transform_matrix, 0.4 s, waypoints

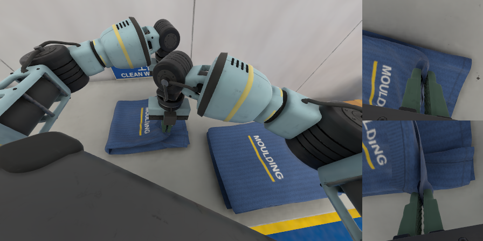R 402 164 905, -8 15 -99, 48 -86 -17, 5. L 597 278 907, -2 18 -98, 49 -85 -17, 7. Base. Head 22 52. Camera 200 28 1255, 57 23 -79, 37 -93 0
right matrix: 0.871 0.484 -0.085 0.402 0.491 -0.858 0.147 0.164 -0.002 -0.170 -0.985 0.905; gripper: 0.005
left matrix: 0.870 0.493 -0.022 0.597 0.488 -0.854 0.178 0.278 0.069 -0.166 -0.984 0.907; gripper: 0.007
base: 0.000 0.000 0.000
head: 0.384 0.909

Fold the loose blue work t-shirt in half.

right matrix: 0.871 0.485 -0.084 0.400 0.492 -0.858 0.148 0.167 -0.001 -0.170 -0.985 0.906; gripper: 0.000
left matrix: 0.870 0.493 -0.022 0.594 0.488 -0.854 0.179 0.281 0.069 -0.167 -0.984 0.907
base: 0.002 -0.004 0.000
